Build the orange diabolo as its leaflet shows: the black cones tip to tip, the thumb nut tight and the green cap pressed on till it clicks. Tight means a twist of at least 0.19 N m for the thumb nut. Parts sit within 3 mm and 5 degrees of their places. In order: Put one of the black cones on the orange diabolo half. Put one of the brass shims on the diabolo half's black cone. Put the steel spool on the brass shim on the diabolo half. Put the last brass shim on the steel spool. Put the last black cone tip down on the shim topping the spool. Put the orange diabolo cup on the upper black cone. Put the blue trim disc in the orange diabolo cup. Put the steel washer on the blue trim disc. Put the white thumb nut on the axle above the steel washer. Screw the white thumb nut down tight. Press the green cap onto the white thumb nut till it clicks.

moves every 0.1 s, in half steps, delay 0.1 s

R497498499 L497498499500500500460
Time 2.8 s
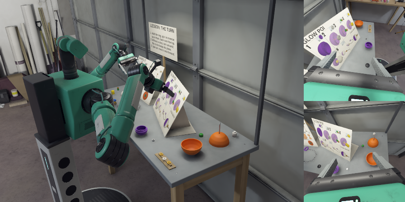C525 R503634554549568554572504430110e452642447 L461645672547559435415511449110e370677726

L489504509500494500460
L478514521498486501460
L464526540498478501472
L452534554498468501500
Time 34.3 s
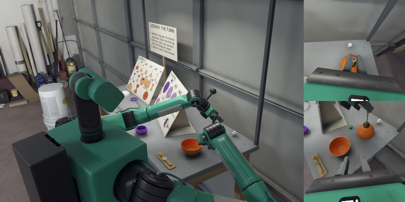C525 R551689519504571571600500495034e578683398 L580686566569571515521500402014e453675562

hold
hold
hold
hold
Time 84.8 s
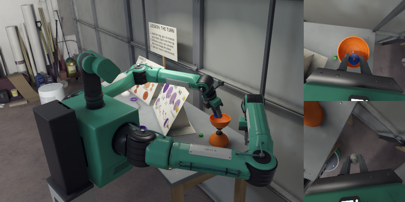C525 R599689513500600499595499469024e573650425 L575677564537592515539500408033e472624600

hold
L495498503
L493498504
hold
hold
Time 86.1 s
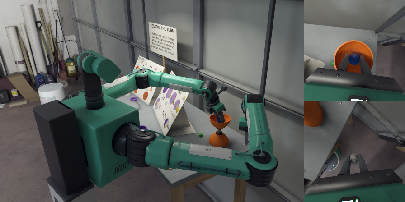C525 R599689513500600499595500469024e573650425 L580686566537591515538500408033e474630598

L496510500
hold
L497502499
hold
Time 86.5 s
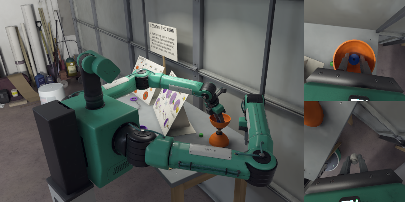C525 R599689513500600499595499469024e573650425 L580689567538591515538500408033e474631599

hold
L498502501
L497506502
L497508502
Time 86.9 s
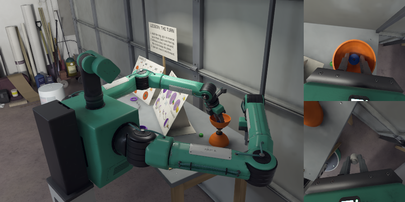C525 R599689513500600499595499469024e573650425 L580689567538591515538500408033e474631598

L498508501500500500510
L497504499500500500505
hold
hold
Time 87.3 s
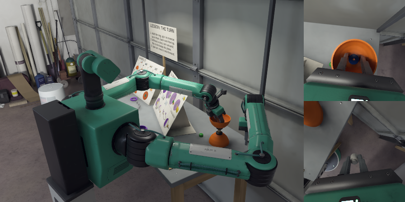C525 R599689513500600499595499469024e573650425 L580691567537591515538500408038e474632598

hold
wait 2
L494474499
L489450498
L482430495500502500500
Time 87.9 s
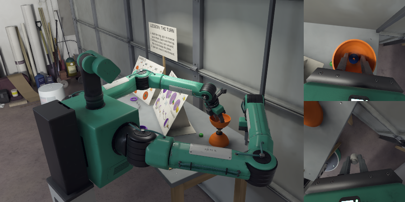C525 R599689513500600499595500469024e573650425 L579688567538591515538500408038e474632599

L472428489500506500500
L458438482500514500500
L439458475500524500500
L422470466500532500500
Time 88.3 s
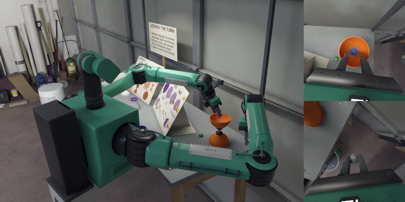C525 R599689512500600499595500469024e573650425 L573675564539591513531500405038e471624602

L412478461500536500500e454484548
L408484459500538500500e455488545
L408492459498538501500
L408500459498538501500
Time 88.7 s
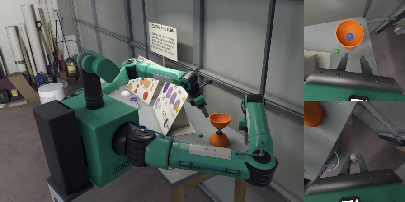C525 R599689513500600499595500469024e573650425 L555671556541591503506500400038e461620612

L408508459500538500500
L408516459500536500500
L407524457499536503500
L407532457499538503500
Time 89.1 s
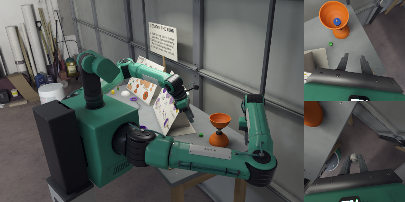C525 R599689513500600499595500469024e573650425 L536673547540591492479500402038e452621620

L408538459500538500500e473522524
L406546460500538500500
L406552460498538501500
L412556461498536501500
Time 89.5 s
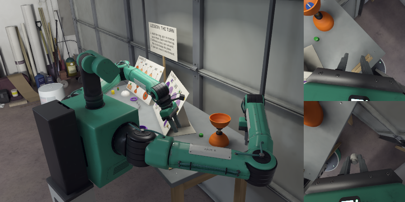C525 R599689513500600499595500469024e573650425 L517682538536591481453501412038e446626625

L418560464500532500500
L435566468500526500500
L455570474500520500500e502542503
Re501494502 L478562483
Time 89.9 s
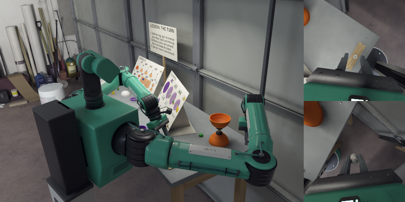C525 R599689513500600499595499469024e573650425 L502695531531591474435500424038e443635628

L490546492499504503500
L496522498
L497506499500500500500
hold
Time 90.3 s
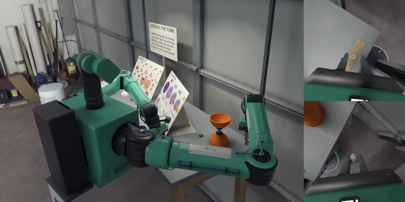C525 R599689513500600499595499469024e573649424 L500704529530591472433500426038e445641628

hold
L499520498
L501542497
L502548499
L502538499
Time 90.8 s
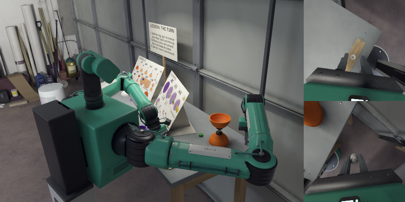C525 R599689512500600499595499469024e573649424 L500708529530591473433500426038e445644627

L500534500
L497528499
L497516499
L497506499
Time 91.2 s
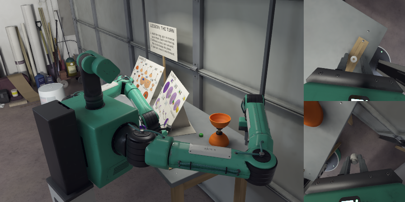C525 R599689513500600499595499469024e573649424 L501716529530591473433500426038e446650627

hold
L498498501499502498474
hold
L496498500500500500500
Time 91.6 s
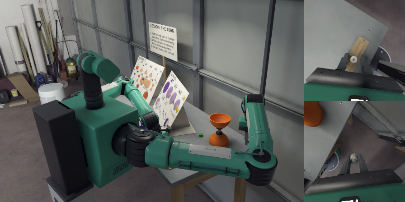C525 R599689512500600499595500469024e573649424 L501717529530591472432500426030e446650627

hold
L497498499
hold
hold
L498476501
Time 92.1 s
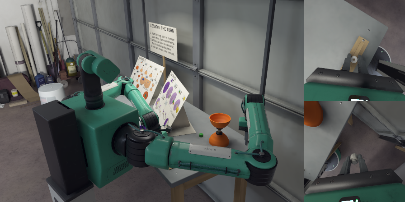C525 R599689512500600499595499469024e573649424 L501717529530591472432500426021e446650627

L502450503500498500500e499462503
L514428508500494500500e501448502
L530420514500488500500e500448500
L548420524500480500500e504450495
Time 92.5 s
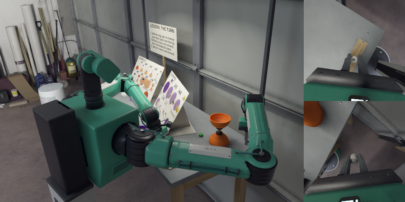C525 R599689513500600499595499469024e573649424 L502708530530591473434500425021e446644627

L562426531500476500500e504452495
L570428536502472499500e507458493
L573434537502470499500e513464487
L578434538501470497500e515466486
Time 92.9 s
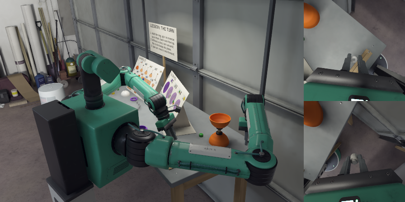C525 R599689512500600499595499469024e573649424 L515692536534591478447500415021e447634626

L579440540499470498500e519468481
L583448545500468500500
L584454544502466499500
L590460545502464499500
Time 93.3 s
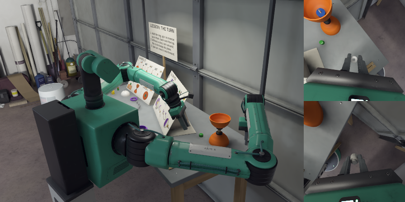C525 R599689513500600499595499469024e573649424 L532680544538591487467500405021e450626622

L593468546501464497500
L592478548499464498500
L590488549502464499500
L587498547502464499500
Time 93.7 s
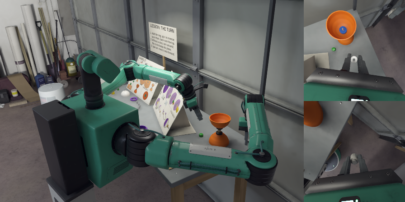C525 R599689512500600499595499469024e573649424 L552673554540592497493500400021e458623615

L581504541502466499500
L566510534501474497500
L551516525501482497500
L534524516502490499500
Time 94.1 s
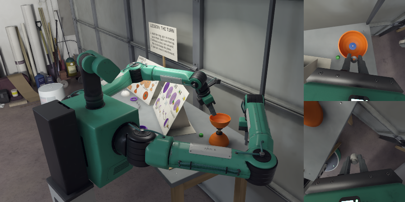C525 R599689512500600499595499469024e573649424 L570674563540592507517500401021e467624607

L523524509502494499500
L510516505
hold
hold
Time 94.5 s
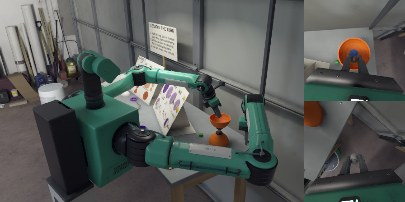C525 R599689513500600499595499469024e573649424 L576678565540591509522501402021e470627603

hold
L506516501
L514534503498500501500
L515542505
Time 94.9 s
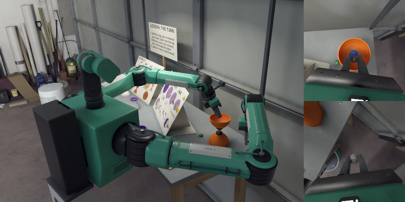C525 R599689513500600499595499469024e573649424 L576680566540591509522501402021e471628603

L512536504499500498500
L506526501
L500514500
L497510499
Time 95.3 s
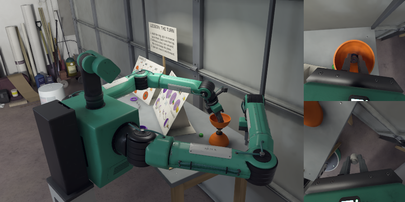C525 R599689513500600499595500469024e573649424 L580688567540591509522500402021e473633601

L496510500
L496506500
hold
hold
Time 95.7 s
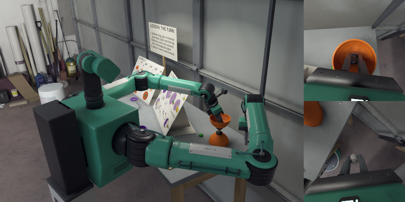C525 R599689513500600499595499469024e573649424 L580690566540591509522500402021e473634601

L497502499
L497506499500500500510
L498504501500500500508
hold
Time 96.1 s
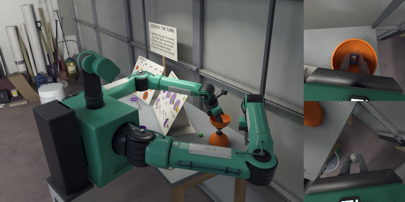C525 R599689513500600499595499469024e573649424 L580691566540591509522500402031e473635601

hold
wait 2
L494472499
L490446499
L484424501
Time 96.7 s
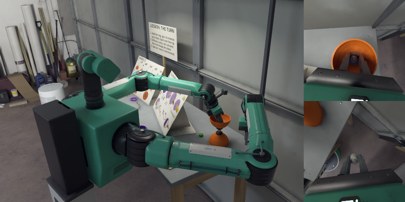C525 R599689513500600499595500469024e573649424 L580690566540591509522500402029e473634601

L476418503501500497500
L468418513501498494500
L458422524502498492500
L447422531504498491500e450452541
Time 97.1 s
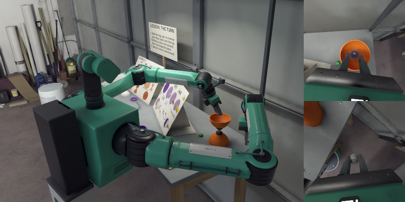C525 R599689512500600499595500469024e573649424 L575673568542590510522500403029e469625605

L438418537502496489500
L430416542503496486500
L426422547503496486500
L421432550505496485500
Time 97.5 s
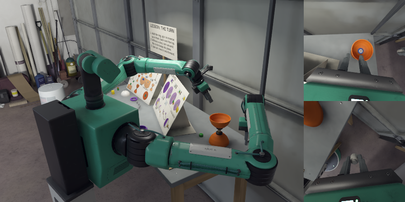C525 R599689513500600499595500469024e573649424 L563657575549586513525500403029e455615615

L415442553505494485500
L410456557504494483500
L409470558505494482500
L409486558505494482500
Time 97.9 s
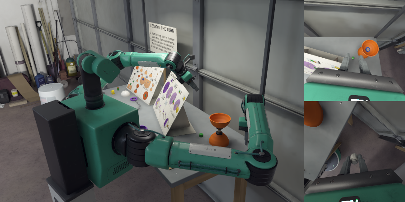C525 R599689513500600499595500469024e573649424 L546645586558580517528500404029e436610627

L416498551505496485500e404512539
L435504539502496489500
L455502526502496492500
L475502513
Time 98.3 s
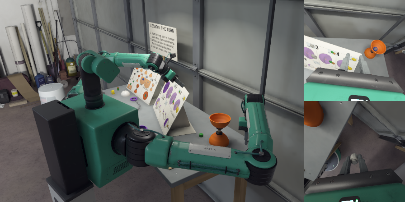C525 R599689513500600499595499469024e573649424 L529643597566572522532500405029e415612635

hold
hold
hold
hold
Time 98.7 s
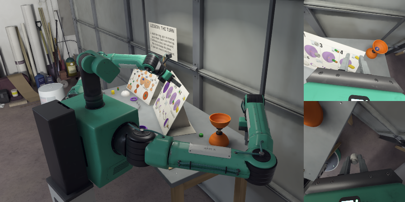C525 R599689513500600499595499469024e573649424 L527644598567571523532500405029e412614637

B496495504
B488485512
B479474520
B472465527
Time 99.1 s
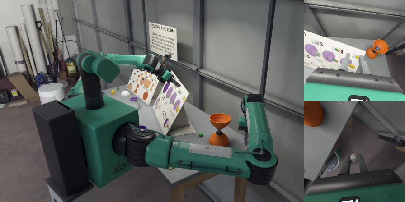C525 R599689513500600499595499470024e574649423 L525644598567571523534499406029e410614633

R498496489503500501500 B467458533
L501498497 B463451538
B461449539
B462449539
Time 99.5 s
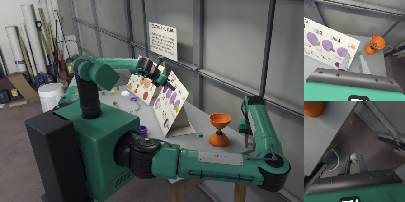C525 R597689507500600500598500479024e581649416 L516643584564571530542500409029e398613610

B463450538
R498498501 B466455535
B471463529
B478472522
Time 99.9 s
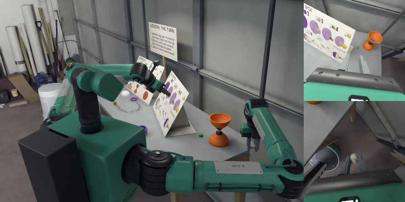C525 R597689500500600500599500490024e591649408 L509643568560571537552500415029e388614581

B485482515
hold
hold
hold
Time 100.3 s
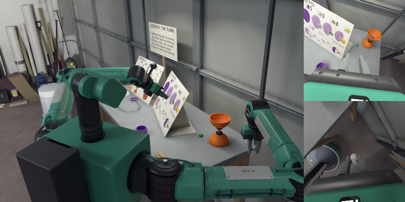C525 R597689497500600500600500495024e596649406 L505643561558571540556500417029e384614568

hold
hold
hold
hold
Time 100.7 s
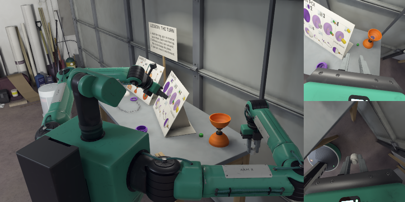C525 R597689498500600500600500495024e595649406 L505644562559571539556500417029e384614569

hold
hold
hold
hold
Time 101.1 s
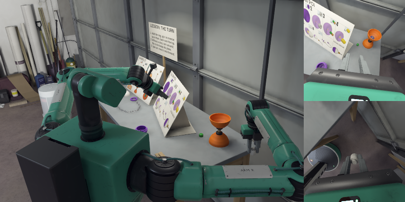C525 R597689498500600500600500495024e595649406 L505644562559571539556500417029e384614569

R490490521 L512514497502504496540
R483484548500498500500 L531534500505506492540
R474478575500496500500 L547556503504510488540
R471474592500496500500 L557566504505512485540
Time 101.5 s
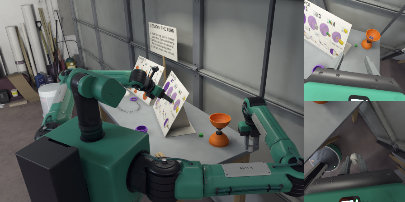C525 R595687504500600500600500495024e595649411 L510648562562568539554500416076e386616569

R466470600502496499500 L564572500506514484527
R463468602502496499500 L566574496508516483500e541562509
R464468601502496499500 L566574496508516483500e542566507
R464468603500496500500 L569576497507516481500e541576505
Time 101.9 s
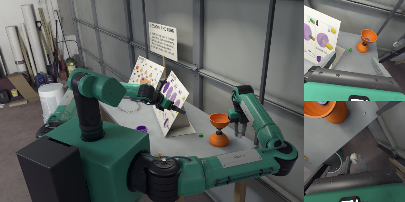C525 R588681526500600500600500498024e592647431 L524664562573559535544498410110e394628572

R465470602500496500500 L567576498507516481500e539580502
R464470603502494499500 L567578498507516481500
R464470601 L567576498507516481500
R467470594502496499500 L568574499507514481500e544588487
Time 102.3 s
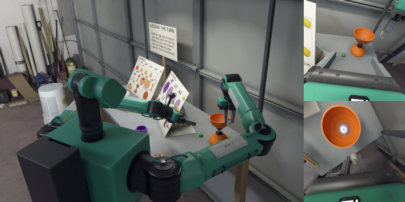C525 R581675548499600500600501502024e584643454 L539681562583547528533498406110e402644572

R474480578 L567574498508514483500e545586481
R478490563502498499500 L567576498508512486500e547600473
R487510544 L560572502505508490500e542608466
R494520528502498499500 L555564505505506492500e539600461
